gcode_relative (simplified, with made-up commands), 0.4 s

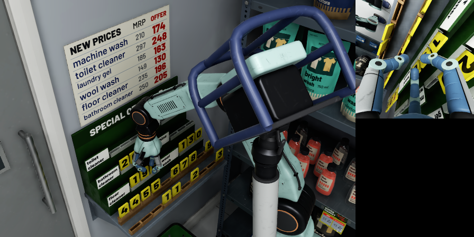R 448 102 992, 0 -1 -100, 100 -1 0, 26, tips 0 -21 146, 18 10 147, -18 11 147. Base. Camera -254 697 1954, 54 -56 -63, -73 -69 0

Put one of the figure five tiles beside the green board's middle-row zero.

G91 G1 X-18.0 Y-0.7 Z-28.1 A0.5 B-0.3 C0.0 S25.9
